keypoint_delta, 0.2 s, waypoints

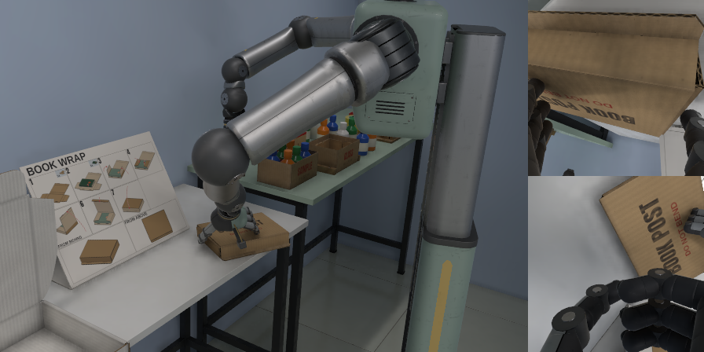R -64 569 1553, 3 98 -21, 12 -21 -97, 0, tips 0 1 145, 23 11 109, 0 12 108, -23 11 108. L -68 659 1394, -4 72 69, -93 23 -29, 126, tips 0 74 145, 23 -74 146, 0 -72 147, -23 -72 147. Base. Camera 704, 1 34 94, 100 -4 0

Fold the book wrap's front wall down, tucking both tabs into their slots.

R500501500t500500500i500500500m500500501r500500500 L503503501516497504485506493t500481505i500511504m500509503r500509503 B500500500
